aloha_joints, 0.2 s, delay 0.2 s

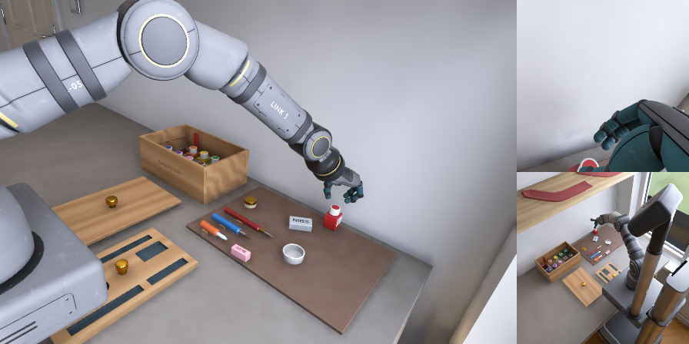R joints 19 58 -2 70 2 9 36, 671 -193 96, 31 27 -91, 65 -76 0, 30, tips 13 18 104, 18 60 105, 4 61 105. Torso joints 574. Base. Camera 47 -443 472, 70 55 -46, 65 -75 9
[0.325, 1.008, -0.033, 1.226, 0.040, 0.152, 0.633, 0.37, 0.013, 0.018, 0.104, 0.018, 0.060, 0.105, 0.004, 0.061, 0.105, 0.574, 0.000, 0.000, 0.000]

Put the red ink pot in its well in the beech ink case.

[0.351, 1.086, 0.002, 1.185, 0.033, 0.122, 0.604, 0.44, 0.013, 0.015, 0.104, 0.018, 0.063, 0.105, 0.004, 0.063, 0.105, 0.574, 0.000, 0.000, 0.000]
